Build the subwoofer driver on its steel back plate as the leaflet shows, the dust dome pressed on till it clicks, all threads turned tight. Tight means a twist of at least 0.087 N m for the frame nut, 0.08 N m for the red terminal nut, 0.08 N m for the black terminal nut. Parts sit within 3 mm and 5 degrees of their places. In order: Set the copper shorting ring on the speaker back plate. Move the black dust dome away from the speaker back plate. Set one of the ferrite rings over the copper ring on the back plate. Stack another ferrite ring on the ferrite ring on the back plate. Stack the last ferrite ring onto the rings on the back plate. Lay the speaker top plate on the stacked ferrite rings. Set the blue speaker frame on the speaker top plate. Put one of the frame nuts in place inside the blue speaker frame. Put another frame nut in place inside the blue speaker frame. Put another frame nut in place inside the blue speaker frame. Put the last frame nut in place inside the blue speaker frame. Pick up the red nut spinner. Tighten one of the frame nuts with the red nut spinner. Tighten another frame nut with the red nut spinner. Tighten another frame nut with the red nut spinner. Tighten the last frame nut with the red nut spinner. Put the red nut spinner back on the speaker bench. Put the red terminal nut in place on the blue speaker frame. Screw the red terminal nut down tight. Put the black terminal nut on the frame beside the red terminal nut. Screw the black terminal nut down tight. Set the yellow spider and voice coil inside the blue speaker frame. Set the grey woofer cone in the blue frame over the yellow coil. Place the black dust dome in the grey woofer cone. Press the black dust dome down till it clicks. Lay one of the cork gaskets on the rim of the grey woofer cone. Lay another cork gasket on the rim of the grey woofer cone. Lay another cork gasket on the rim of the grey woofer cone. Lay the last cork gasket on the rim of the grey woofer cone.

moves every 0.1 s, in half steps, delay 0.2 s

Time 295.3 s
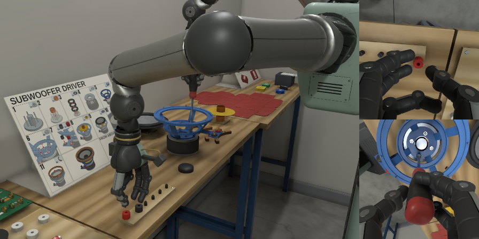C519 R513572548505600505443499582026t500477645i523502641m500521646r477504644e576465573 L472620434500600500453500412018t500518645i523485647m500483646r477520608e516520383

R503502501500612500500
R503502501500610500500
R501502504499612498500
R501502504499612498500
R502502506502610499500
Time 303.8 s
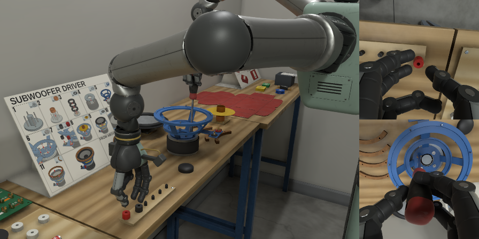C519 R514573550493600503436498423026t500477645i523502641m500521645r477504644e575480593 L472620434500600500453500412018t500518645i523485647m500483646r477520608e516520383

R503498497500614500500e483498476
R501498497500612500500
R501496497500604500500
R503490501500564500500
R504484501500516500500
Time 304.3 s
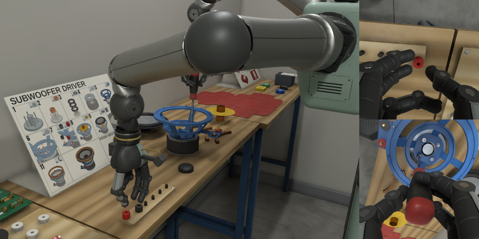C519 R514573549500600507402498518026t500477645i523502641m500522645r477504644e571481588 L472620434500600500453500412018t500518645i523485647m500483646r477520608e516520383

R505486503500456500500
R507492502500410500500
R506498504499392503500
R504498505499388503500e522480508
R504498505500390500500
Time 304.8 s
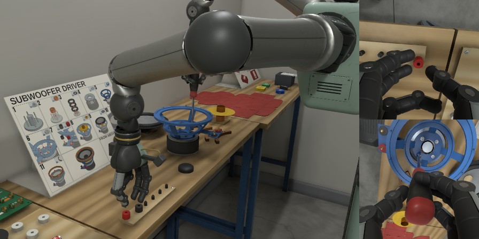C519 R514571549498600507400498492026t500477645i523502641m500522645r477504644e574479590 L472620434500600500453500412018t500518645i523485647m500483646r477520608e516520383

R504498505500390500500
R501498504500390500500e516484503
R499498504500388500500
R501498504498388501500e514484497
R501498504498390501500
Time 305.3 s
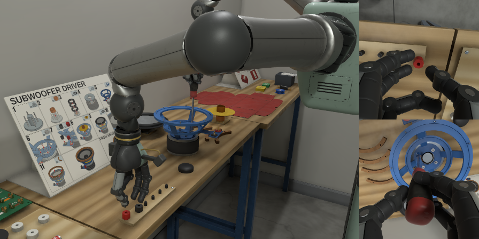C519 R514571550493600501459498409026t500477645i523502641m500522645r477504644e579474591 L472620434500600500453500412018t500518645i523485647m500483646r477520608e516520383

R499496504501390502500
R499496503501390502500e501484483
R500498500498388501500
R499498498498390501500
R499498498501388502500e494482462
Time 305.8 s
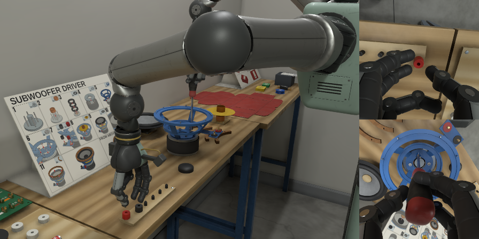C519 R513571551495600494559498419026t500477645i523502641m500522645r477504644e581469589 L472620434500600500453500412018t500518645i523485647m500483646r477520608e516520383

R500496500501388502500
R499496498501390502500
R501498497501390502500e486492465
R501498497501388502500e482504479
R501498497498388501500e479514488
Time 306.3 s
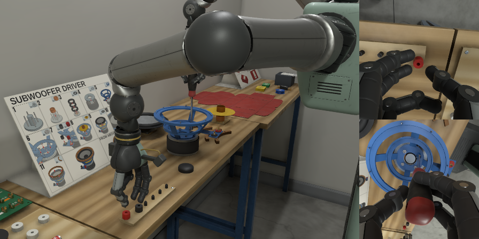C519 R513571550503600493599498512026t500477645i523502641m500522645r477504644e579465579 L472620434500600500453500412018t500518645i523485647m500483646r477520608e516520383

R504500499500390500500e480516492
R506498498501388502500e484506484
R507496496501390502500e489500479
R507496496500390500500e492498475
R506498498500388500500e495496479
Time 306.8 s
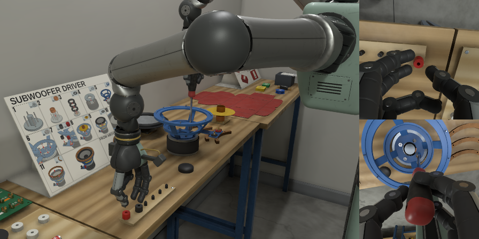C519 R513571549507600499538498592026t500477645i523502641m500522645r477504644e576466575 L472620434500600500453500412018t500518645i523485647m500483646r477520608e516520383

R506498500501388502500
R506498500500390500500
R507496502500398500500
R506498500500436500500
R504498501500478500500
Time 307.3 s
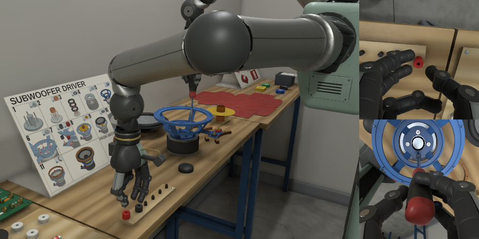C519 R513571549505600506439498579026t500477645i523502641m500522645r477504644e578462568 L472620434500600500453500412018t500518645i523485647m500483646r477520608e516520383

hold
hold
R503502503499500503500
R503504501497508503500
R504506501498548501500
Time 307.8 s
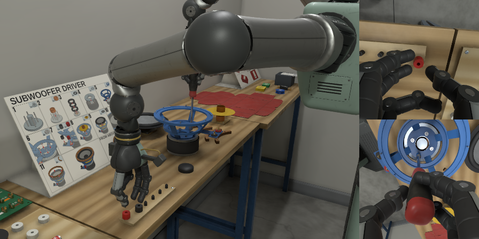C519 R514571549504600507425498566026t500477645i523502641m500522645r477504644e579461568 L472620434500600500453500412018t500518645i523485647m500483646r477520608e516520383

R503508501500588500500
R500506500500606500500
R498502501500612500500
R501502502499610498500
R501502504499610498500
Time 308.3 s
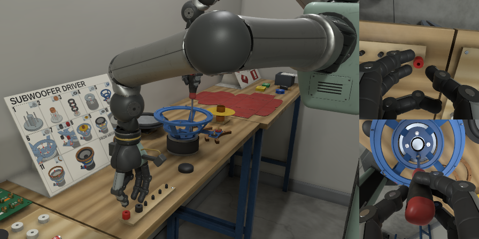C519 R513573548506600503481498598026t500478645i523502641m500521645r477504644e575467575 L472620434500600500453500412018t500518645i523485647m500483646r477520608e516520383

R503502503500612500500
R503502503500610500500
R504502505500610500500
R502502506500612500500
R504504505500612500500
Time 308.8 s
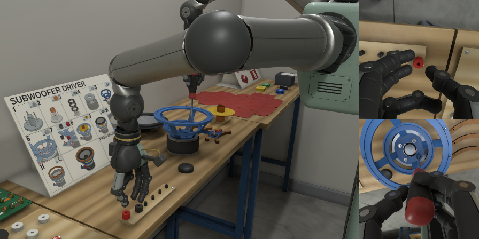C519 R513573549505600496576499565026t500478645i523502641m500521645r477504644e574476587 L472620434500600500453500412018t500518645i523485647m500483646r477520608e516520383

R504504505502612499500
R506504504501612497500e499526522
R505504503499612498500
R505504503500610500500e499520517
R508504504502610499500e502502506
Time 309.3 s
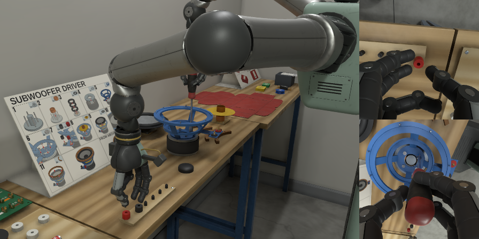C519 R512573550499600493594498465026t500478645i523502641m500521645r477504644e575484596 L472620434500600500453500412018t500518645i523485647m500483646r477520608e516521383

R507504502500612500500e500500500
R506502500500610500500e500494494
R506498500500612500500e497494491
R506498500500610500500e495488485
R506498498500610500500e492492484
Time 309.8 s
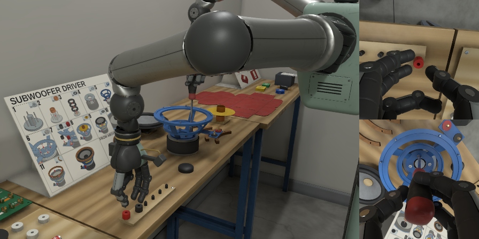C519 R513573550494600497516498401026t500478645i523502641m500521645r477504644e576483596 L472620434500600500453500412018t500518645i523485647m500483646r477520608e516521383

R506498498500610500500e491490480
R506498498500610500500e490488476
R506498498500610500500e487490475
R504496499500612500500e489488472
R504496499500610500500e488496477
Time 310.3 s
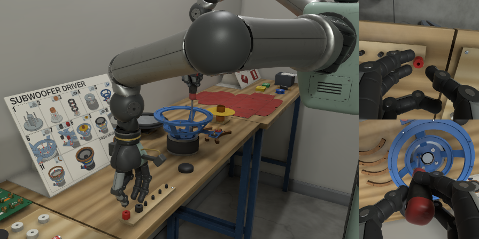C519 R514573550495600504422498437026t500478645i523502641m500521645r477504644e574480591 L472620434500600500453500412018t500518645i523485647m500483646r477520608e516520383

R503498497500610500500
R503498497500602500500
R502490499500566500500
R503484501500516500500
R505486503500456500500
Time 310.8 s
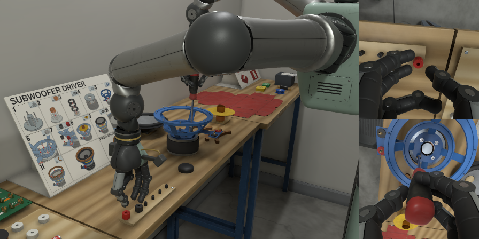C519 R514573549500600506405499530026t500478645i523502641m500522645r477504644e571482589 L472620434500600500453500412018t500518645i523485647m500483646r477520608e516520383

R507494502500410500500
R505498503501392502500
R502498506499390503500e516480503
R502498506498390501500
R502498506500390500500
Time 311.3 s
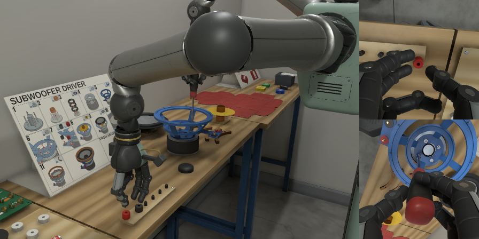C519 R514571549496600506405498469026t500478645i523502641m500522645r477504644e575478590 L472620434500600500453500412018t500518645i523485647m500483646r477520608e516520383

R501498504500390500500e514484497
R501496502500388500500
R501496502500390500500e510482492
R501498502499388503500
R500498500498390501500e506484487
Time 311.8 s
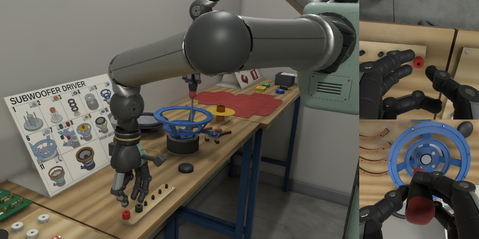C519 R513571550494600500480498402026t500478645i523502641m500522645r477504644e579473590 L472620434500600500453500412018t500518645i523485647m500483646r477520608e516520383

R498498501500388500500
R500498500501390502500
R502498499499390503500e499482473
R501496497500390500500
R501496497501388502500
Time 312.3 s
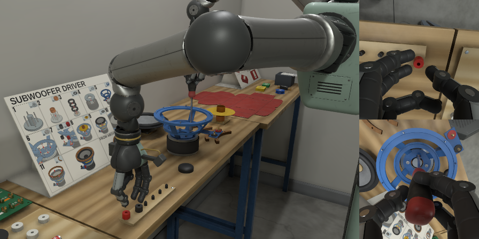C519 R513571550497600494575498434026t500478645i523502641m500522645r477504644e581468585 L472620434500600500453500412018t500518645i523485647m500483646r477520608e516520383

R501498497501388502500e490492470
R502498499500390500500e487502479
R504498499500388500500e484510489
R504498499498390501500e484514495
R506498498499390503500e485510492
